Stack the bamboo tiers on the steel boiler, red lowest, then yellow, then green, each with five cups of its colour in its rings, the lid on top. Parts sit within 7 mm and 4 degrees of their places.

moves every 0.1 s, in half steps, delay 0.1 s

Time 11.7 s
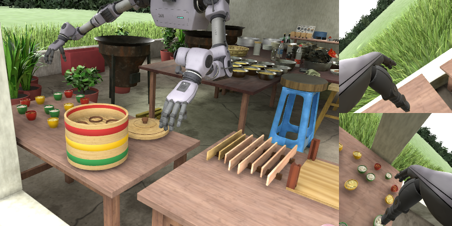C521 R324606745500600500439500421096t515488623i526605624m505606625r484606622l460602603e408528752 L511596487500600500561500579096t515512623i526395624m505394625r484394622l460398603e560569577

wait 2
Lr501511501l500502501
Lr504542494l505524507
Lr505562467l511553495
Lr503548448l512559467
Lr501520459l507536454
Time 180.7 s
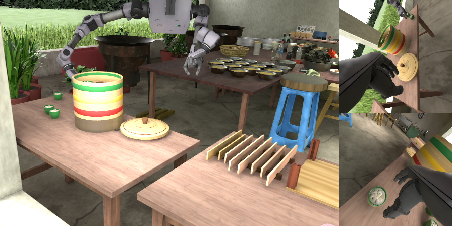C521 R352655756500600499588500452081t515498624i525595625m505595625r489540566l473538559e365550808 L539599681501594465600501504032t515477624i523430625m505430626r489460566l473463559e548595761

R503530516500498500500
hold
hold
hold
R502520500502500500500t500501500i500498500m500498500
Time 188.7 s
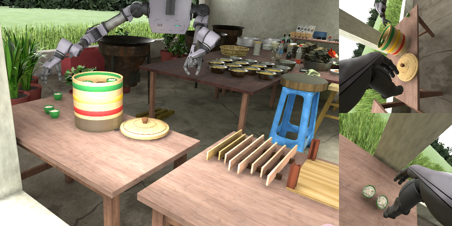C521 R330626700500600500431500427081t515499625i525595626m505595626r489540566l473537560e373567795 L539599681501594465600501504032t515477624i523430625m505430626r489460566l473463559e548595761

R452554589500530500500
R456552592500530502500
R465552596500528500500
R469552599500528500500
R473548601500526500500
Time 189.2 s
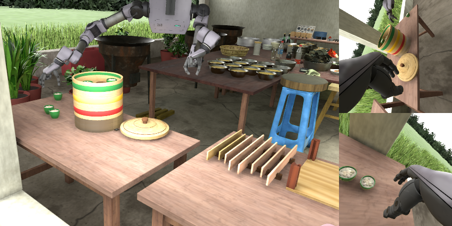C521 R318642727500600500413500450081t515499625i525595626m505595626r489540566l473537560e369559809 L539599681501594465600501504032t515477624i523430625m505430626r489460566l473463559e548595761

R479546600500524500500
R481546602500524500500
R485544602500524500500
R489544599500524500500
R492542593500522500500
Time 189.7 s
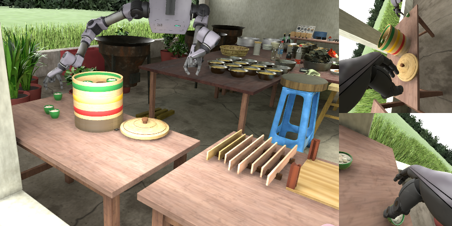C521 R313653752500600500405500468081t515499625i525595626m505595626r489540566l473537560e369556817 L539599681501594465600501504032t515477624i523430625m505430626r489460566l473463559e548595761

R496544571502516500500
R498542548502510500500
R502526520
R501510506
hold
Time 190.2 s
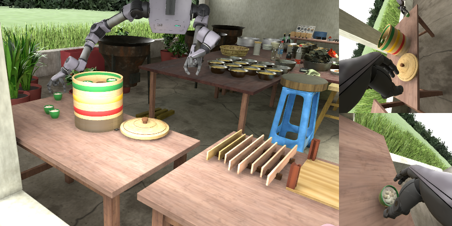C521 R313662765500600500402500479081t515499625i525595626m505595626r489540566l473537560e374563824 L540599681501594465600501505032t515477624i523430625m505430626r489460566l473463559e548595761

hold
R500520500m500499500
R500540500498500500500t500504500i500496500m500495500
R502542500t500507500i499493500m500492500
R502528500t500510500i499490500m500490500
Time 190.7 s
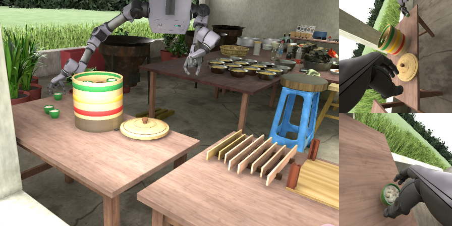C521 R313668765500600500402500479072t515503625i524591626m505590626r489540566l473537560e378571822 L540599681501594465600501505032t515477624i523430625m505430626r489460566l473463559e548595761

R498514498t500510500i499490500m500490500
Rt500510500i499490500m500489500
R500500500t500509500i500496500m500495500
Rt500499500i500500499m500499500
R500492500t501505499i500498499m500496498r500500499l500500499
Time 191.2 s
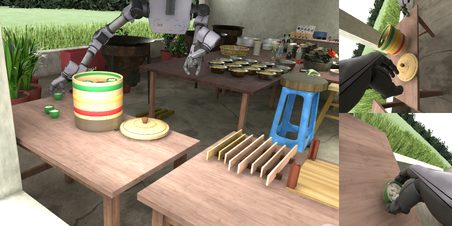C521 R313670765500600500402500478055t515511625i524581626m505581626r489540566l473537560e380573821 L539599681501594465600501505032t515477624i523430625m505430626r489460566l473463559e548595761

R500484498t501512499i500494500m500492498r500500497l500500497
R501466484t501518498i499492500m500491498
R505452463500498500500r500500497l500500497
R508442437500496500500t501519498i499491499m500490498r500500497
R514440416500494500500r500500497l500500498
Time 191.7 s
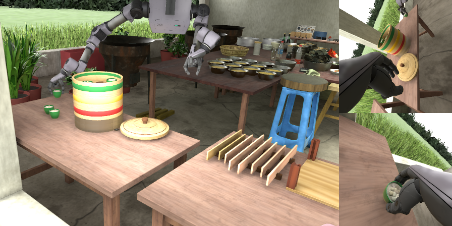C521 R313662760500600500403499478053t515512624i523579626m505580625r489540562l473537556e376567822 L539599681501594465600501505032t515477624i523430625m505430626r489460566l473463559e548595761

R520442408500494500500r500500497l500500498
R522444412500494500500r500501497l500501498
R526440413500494500500
R528440415500492500500r500501498l500501498
R532438415500492498500
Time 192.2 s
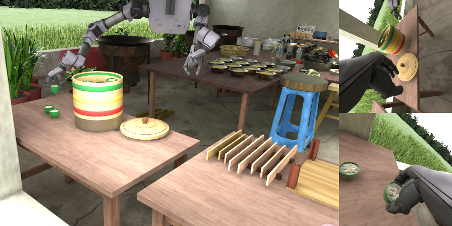C521 R320645735499600500404499471052t515512625i523579626m505579625r488541558l473538553e370560812 L539599681501594465600501505032t515477624i523430625m505430626r489460566l473463559e548595761

R537436416500494498500
R541434420500494500500m500490498r500501499l500501499
R545434424500492500500
R550436429500492500500
R554436433500494500500
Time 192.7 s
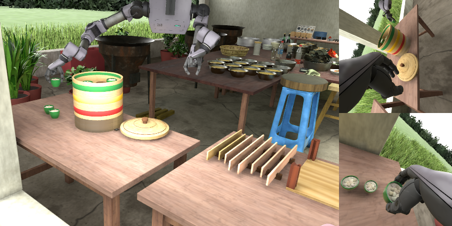C521 R330629716500600500406500466052t515512625i523579626m505579625r488542556l472539551e369561805 L540599681501594465600501505032t515477624i523430625m505430626r489460566l473463559e548595761

R559434438500494500500
R563432442500492500500
R566432448500492500500
R572432449500492500500
R574434455500494500500
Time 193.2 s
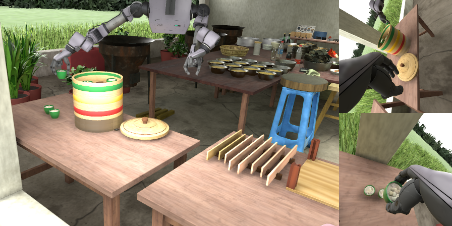C521 R348610699499600499409499459052t515512625i523579626m505579625r488542556l472539551e376571792 L539599681501594465600501505032t515477624i523430625m505430626r489460566l473463559e548595761

R577436461500494500500
R583438466502492500500
R588444472502492500500
R596460475500492498500
R601482481500492498500
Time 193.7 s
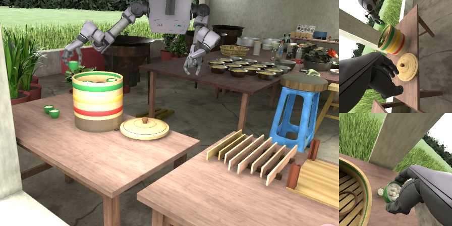C521 R368595691499600500411499454052t515512625i523579626m505579625r488542556l472539551e388582779 L539599681501594465600501505032t515477624i523430625m505430626r489460566l473463559e548595761

R607496486500492500500
R612504490500494500500
R606520496500494500500
R594538499502494500500
R579558503502494500500
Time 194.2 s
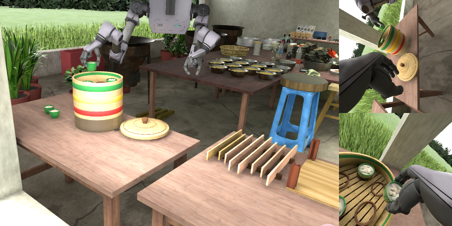C521 R396597688500600499414499448052t515512625i523579626m505579625r488542556l472539551e418596767 L540599681501594465600501505032t515477624i523430625m505430626r489460566l473463559e548595761

R559572505
R534572503500498500500
R514558501
R502532500
hold
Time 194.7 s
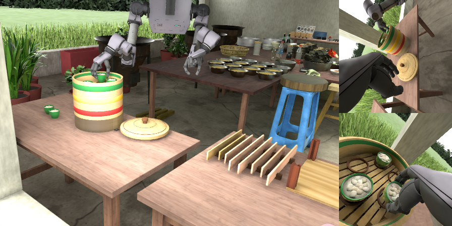C521 R407613689500600500416500446052t515512625i523579626m505579625r488542556l472539551e436603774 L539599681501594465600501505032t515477624i523430625m505430626r489460566l473463559e548595761

R500500500
hold
R500502500t501514498i500493499m500493499l500501500
R498508500t500505500i500498500m500497500
R498514500t500499500i500501500m500501500l500499500
Rl500499500
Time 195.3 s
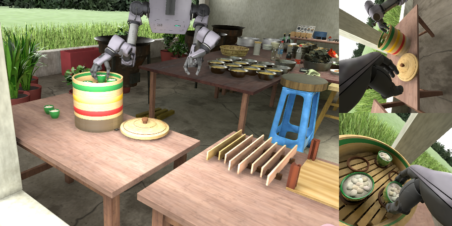C521 R407614689500600500416500446054t515510625i523579626m505580626r488542556l472540551e435603775 L539599681501594465600501505032t515477624i523430625m505430626r489460566l473463559e548595761

R500504500i500501500m500501500
Rt500499500i500501500m500501500
R500498500t500497500i500503500m500503500
R500492500t500493500i501507500m500507500r500499503l500499502
R500480500t500492500i501510500m500510500r500499505l500499505
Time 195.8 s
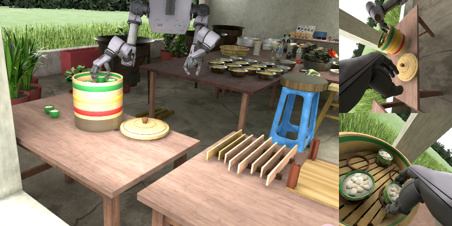C521 R407615689500600500416500446060t514508625i524583626m505583626r488542556l472539551e435603775 L539599681501594465600501505032t515477624i523430625m505430626r489460566l473463559e548595761

R500458500t500491500i501510500m500510500r500498506l500498505
R500440500t501495500r500499506l500499505
R500434498t501498500
R500442500r500500503l500500502
R500466500t500501500
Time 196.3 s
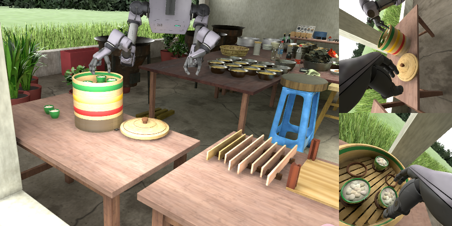C521 R407602689500600499416499446081t515498625i525594626m505594626r489540565l473537558e435600768 L539599681501594465600501505032t515477624i523430625m505430626r489460566l473463559e548595761

R500488500l500500501
hold
hold
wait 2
B500497505
B500489519
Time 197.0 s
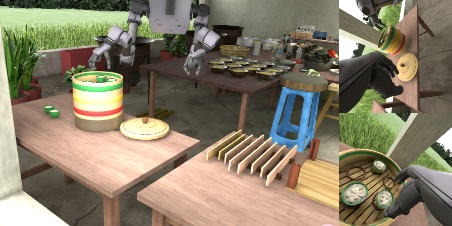C521 R407600689500600500416500446080t515499625i525594626m505594626r489540566l473537559e434600767 L539599681501594465600501505032t515477624i523430625m505430626r489460566l473463559e548595761

B501479537
B501473550
B501471553
B501476545
B501486526
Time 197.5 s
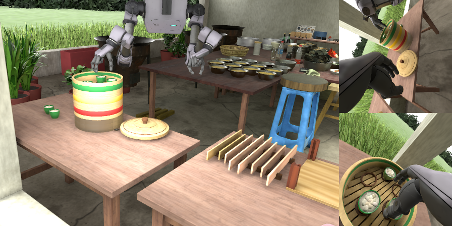C521 R414600676500600500423500436080t515499625i525594626m505594626r489540566l473537559e431600757 L546599686506594465598501518032t515477624i523430625m505430626r489460566l473463559e544595767

hold
hold
hold
hold
hold
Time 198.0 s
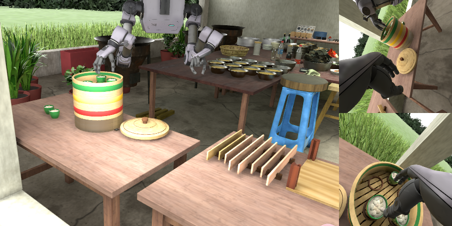C521 R417600672500600500426500432080t515499625i525594626m505594626r489540566l473537559e430600754 L549599688507594465598501522032t515477624i523430625m505430626r489460566l473463559e543595768

hold
R473500490500498500500
R442500477500496500500
R413498470500496500500
R403498473500496500500
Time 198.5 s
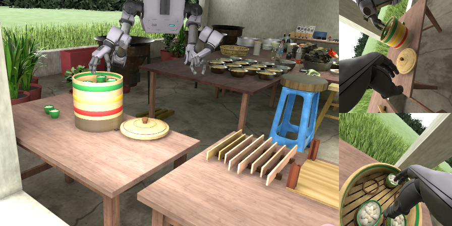C521 R409600669500600500428500431080t515499625i525594626m505594626r489540566l473537559e422599753 L549599688507594465598501522032t515477624i523430625m505430626r489460566l473463559e543595768

R396498477500494500500
R392498484500492500500
R391498492500494500500
R392498500498494500500
R390500510498494500500
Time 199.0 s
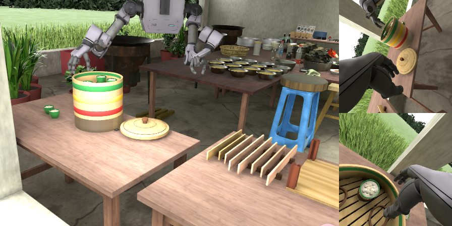C521 R381599665500600501431500427080t515499625i525594626m505594626r489540566l473537559e389586756 L549599688507594465598501522032t515477624i523430625m505430626r489460566l473463559e543595768

R391504520498492500500
R402524525
R418546528500494498500
R434570528
R444582527500496500500
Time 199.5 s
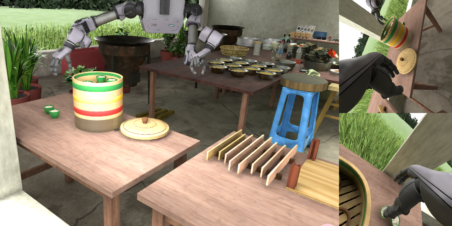C521 R354608671500600500436500423080t515499625i525594626m505594626r489540566l473537559e356551772 L548599688507594465598501522032t515477624i523430625m505430626r489460566l473463559e543595768

R450594529500496500500
R450594529
R452594528498498500500
R458596528498498500500
R468598523500498502500
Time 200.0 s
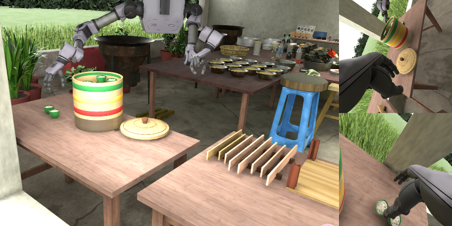C521 R342630678501600500438500422080t515499625i525594626m505594626r489540566l473537559e360561777 L549599688507594465598501522032t515477624i523430625m505430626r489460566l473463559e543595768

R477604516500498502500
R485604513
R487596511
R489578507
R494556503
